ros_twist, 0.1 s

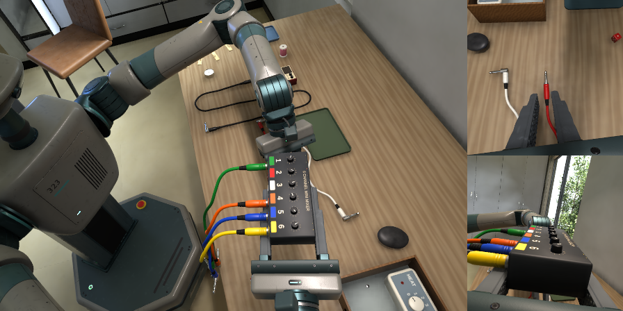R 696 39 1078, -34 94 0, 94 34 3, 70. L 671 186 855, 32 -32 -89, -71 -70 0, 21. Camera 777 -232 1601, -33 50 -80, 91 38 -14

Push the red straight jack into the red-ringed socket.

right_twist: {linear: {x: 0.000, y: 0.000, z: 0.000}, angular: {x: 0.00, y: 0.00, z: 0.00}}
right_gripper: {position: 0.060}
left_twist: {linear: {x: 0.025, y: -0.032, z: -0.131}, angular: {x: -0.05, y: -0.01, z: -0.16}}
left_gripper: {position: 0.021}
